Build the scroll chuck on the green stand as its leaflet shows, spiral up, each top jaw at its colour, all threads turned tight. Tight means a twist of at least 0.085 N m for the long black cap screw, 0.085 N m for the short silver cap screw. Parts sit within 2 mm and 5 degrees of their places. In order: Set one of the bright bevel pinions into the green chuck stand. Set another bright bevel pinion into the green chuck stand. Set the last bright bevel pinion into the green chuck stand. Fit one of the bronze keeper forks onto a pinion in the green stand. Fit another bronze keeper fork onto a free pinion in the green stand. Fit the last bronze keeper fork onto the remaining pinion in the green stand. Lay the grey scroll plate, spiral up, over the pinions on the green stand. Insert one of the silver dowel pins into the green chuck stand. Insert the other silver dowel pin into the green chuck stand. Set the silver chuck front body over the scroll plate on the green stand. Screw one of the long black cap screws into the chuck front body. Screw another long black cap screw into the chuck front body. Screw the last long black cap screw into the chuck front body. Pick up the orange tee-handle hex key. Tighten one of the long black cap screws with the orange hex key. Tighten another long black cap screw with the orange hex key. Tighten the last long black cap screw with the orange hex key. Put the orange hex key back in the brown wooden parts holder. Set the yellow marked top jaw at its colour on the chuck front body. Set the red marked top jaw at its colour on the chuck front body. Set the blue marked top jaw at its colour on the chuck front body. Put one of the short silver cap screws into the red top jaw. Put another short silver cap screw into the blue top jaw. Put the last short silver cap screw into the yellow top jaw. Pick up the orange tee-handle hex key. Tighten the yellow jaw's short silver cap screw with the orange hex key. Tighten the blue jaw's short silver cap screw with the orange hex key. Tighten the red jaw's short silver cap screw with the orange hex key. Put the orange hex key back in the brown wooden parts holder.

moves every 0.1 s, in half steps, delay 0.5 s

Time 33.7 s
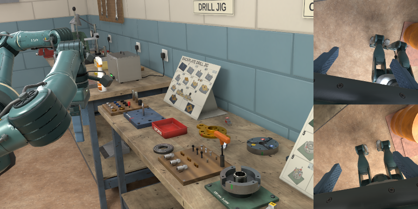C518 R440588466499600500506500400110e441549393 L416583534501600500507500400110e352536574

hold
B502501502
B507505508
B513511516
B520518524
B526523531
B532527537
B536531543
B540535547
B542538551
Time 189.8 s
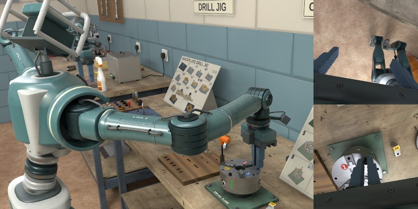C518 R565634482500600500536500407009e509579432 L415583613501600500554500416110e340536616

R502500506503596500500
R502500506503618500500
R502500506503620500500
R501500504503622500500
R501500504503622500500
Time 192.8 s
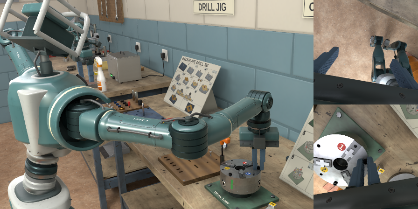C518 R565635481500600499591499459009e509582432 L415583612501600500554500416110e340536616

R499500508503498500506
hold
R500500500500500500500
R500500500500492500500
R500500500500450500500e499494498
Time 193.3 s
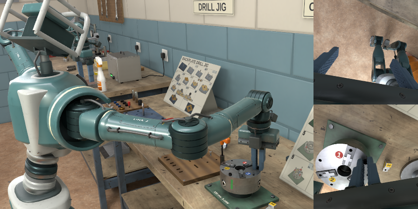C518 R565635482500600500585500447014e510582432 L415583612501600500554500416110e340536616

R500500500499404498500
R500500500499380498500
R500500500499376498500
R500500500499374498500
R500500500499374498500
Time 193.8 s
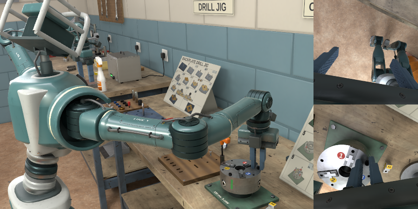C518 R565635483500600500591500459015e510581432 L415583613501600500554500416110e340536616

R500500500499374498500
R500500500499374498500e502492499
R500500500499374498500
R502498499499374498500
R502500499499376498500
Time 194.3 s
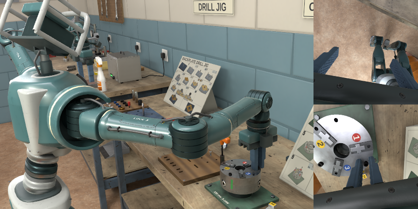C518 R565635483500600500578500563015e510581432 L415583613501600500554500416110e340536616

R501502502499376498500
R498500501499374498500
R501498502499372498500
R500500500499374498500
R500500500499376498500e498496497
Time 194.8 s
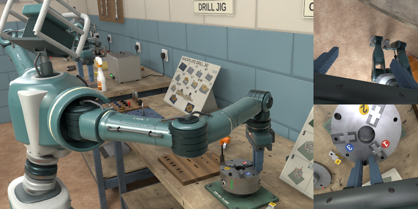C518 R565635482500600500478500597015e510581432 L415583613501600500554500416110e340537616

R499500498499376498500
R500500500500374500500
R500502500500374500500
R500500500499374498500
R500500500499374498500
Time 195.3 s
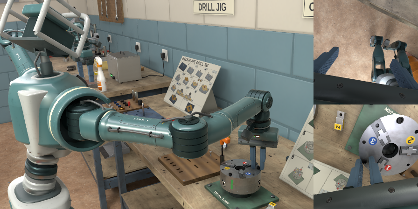C518 R565635483500600500402500522015e510581432 L415583613501600500554500416110e340536616

R500500500499376498500e503492500
R500500500499374498500
R500500500499374498500
R500500500499374498500
R501500502499382498500
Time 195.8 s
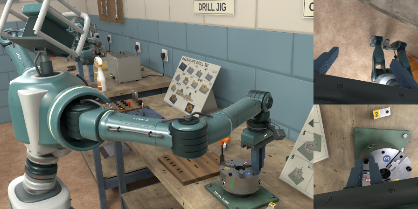C518 R565635482500600500438500422015e510581432 L415583613501600500554500416110e340536616

R501500502499424498500
R501500502500470500500
hold
R498500501500500500500
hold
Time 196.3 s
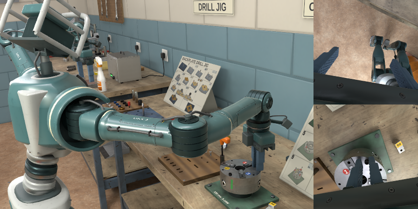C518 R565636482500600500542500409015e510581432 L415583613501600500554500416110e340537616

hold
R500500500500500500485
hold
hold
hold
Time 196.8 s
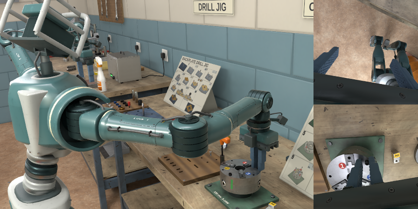C518 R565636482500600500554500416015e510581432 L415583613501600500554500416110e340537616

R496500505501508502500
R496500505501550502500
R496500505501596502500
R496500505503620500500
R496500505504626502500e499498498
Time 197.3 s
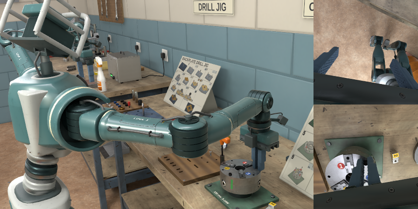C518 R566636482501600500554499416009e510581432 L415583613501600500554500416110e340537616

R496500505504626502500
R496500505504626502500
R497500507504628502500
R497500507504628502500
R497500507504626502500e501496502 Le502500499
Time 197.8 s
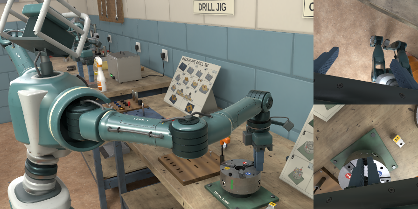C518 R566636482501600499479500402009e510581432 L415583612501600500554500416110e340536616

R497500507501626502500
R497500507503626500500
R497500507503626500500
R497500507504626502500
R497500507504626502500
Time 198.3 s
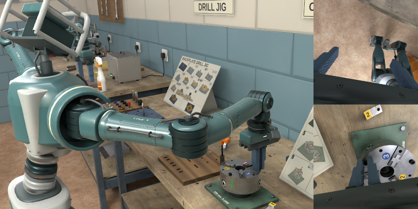C518 R566636482500600500403500477009e510581432 L415583612501600500554500416110e340536616

R500500507503626500500
R499500506503626500500e500498500
R499500506503626500500
R499500506504628502500
R499500506504628502500
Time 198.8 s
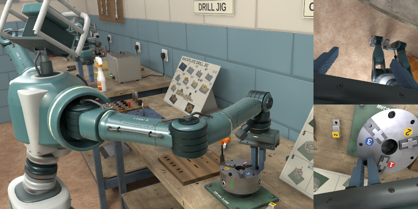C518 R565636482500600500437501577009e510581432 L415583612501600500554500416110e340536616

R499500506503628500500
R499500506501626502500e500496500
R499500506503626500500
R499500506503626500500
R499500506504628502500
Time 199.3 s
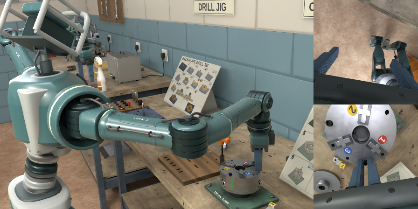C518 R565636482500600500542500591009e510581432 L415583613501600500554500416110e340536616

R498500504504628502500
R498500504504618502500
R498500504501576502500
R498500504501532502500
hold
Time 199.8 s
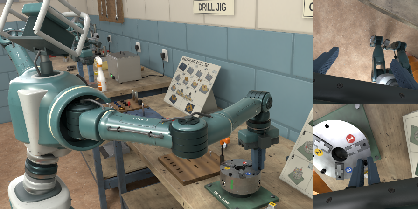C518 R566636482501600500600499501009e510581432 L415583612501600500554500416110e340536616

hold
R498500504501500502510
R498500504501500502506
hold
hold
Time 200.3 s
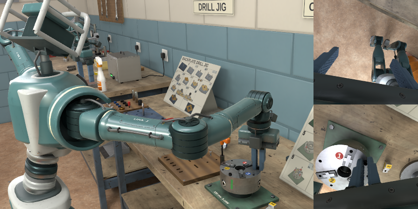C518 R566636482501600500585499447009e510582432 L415583613501600500554500416110e340536616

R500500500500492500500
R500500500499450498500e498494497
R500500500499404498500
R500500500499380498500
R500500500499376498500
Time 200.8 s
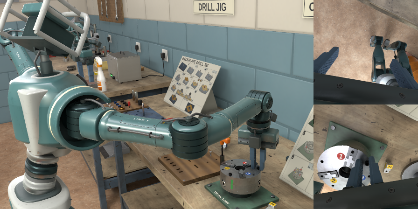C518 R565636483500600500585500447015e510582432 L415583613501600500554500416110e340536616

R500500500499376498500
R500500500499374498500
R500500500499374498500
R500500500499374498500e502490499
R500500500499374498500
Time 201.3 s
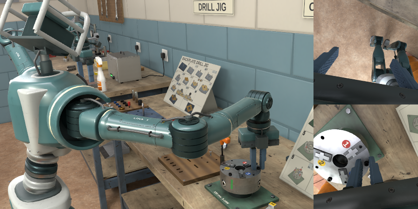C518 R565636483500600500597499523015e510581432 L415583613501600500554500416110e340536616

R500498500499374498500
R500498500499374498500
R501500502499374498500
R501500502499374498500
R501500502499374498500
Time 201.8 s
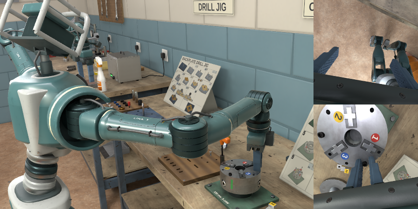C518 R565636483500600500522500598015e510580432 L415583613501600500554500416110e340537616

R500500500499376498500
R500502500499374498500
R499502498499374498500
R500500500499374498500e499496498
R500500500499376498500
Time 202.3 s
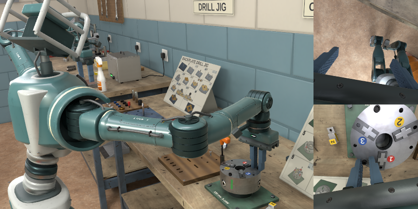C518 R565636483500600500422500562015e510581432 L415583613501600500554500416110e340536616

R500500500500376500500
R500502500497374500500
R500498500499374498500
R500498500499374498500
R502500499499374498500e503492500
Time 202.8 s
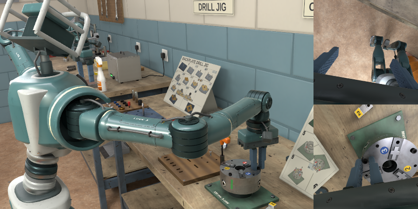C518 R565636483501600500410501456015e510581432 L415583613501600500554500416110e340536616

R500502500499374498500
R500500500499382498500
R500498500499424498500
hold
hold
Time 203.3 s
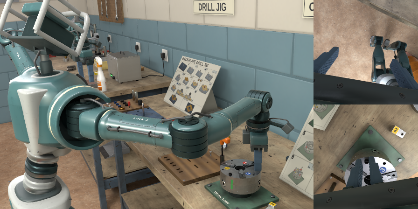C518 R565636482500600500500500400015e510581432 L415583613501600500554500416110e340536616

hold
R500500500500500500485
hold
hold
hold
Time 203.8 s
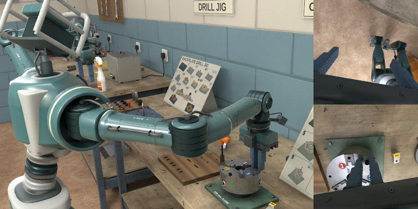C518 R565636482501600500553500415015e509580432 L415583613501600500554500416110e340536616

R496500505501526502500
R496500505501574502500
R496500505502610503500
R496500505502624503500
R496500505504626502500
R496500505504628502500
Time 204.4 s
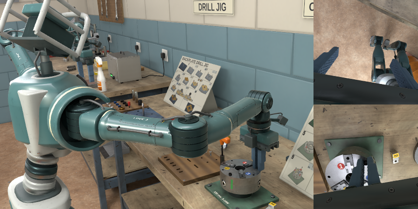C518 R566636482501600500552499415009e509580432 L415583613501600500554500416110e340536616

R497500507504628502500e500498500
R497500507502626503500
R497500507503626500500
R497500507503626500500
R497500507503626500500
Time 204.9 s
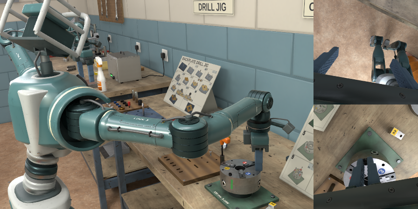C518 R566636482501600500458500409009e510581432 L415583612501600500554500416110e340536616

R497500507504626502500e500498500
R497500507504626502500
R499500508504626502500
R499500508503628500500
R500500507503626500500
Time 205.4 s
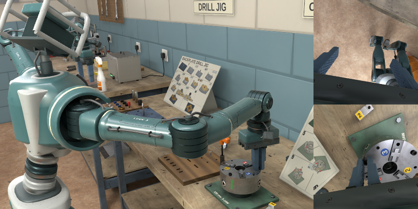C518 R566636482501600499400501499009e510581432 L415583612501600500554500416110e340536616

R499500506503626500500e499498498
R499500506503626500500
R499500506503626500500
R499500506504626502500
R499500506504628502500
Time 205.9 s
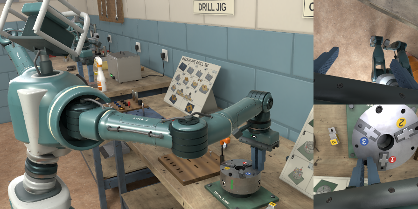C518 R565636482500600499456501590009e510581432 L415583612501600500554500416110e340536616

R499500506503628500500e503494500
R499500506501626502500
R499500506503626500500
R499500506503628500500
R498500504504628502500
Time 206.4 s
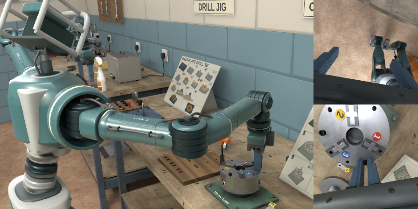C518 R565636482500600500561500579009e510582432 L415583613501600500554500416110e340536616

R498500504504600502500
R498500504501552502500
hold
hold
hold
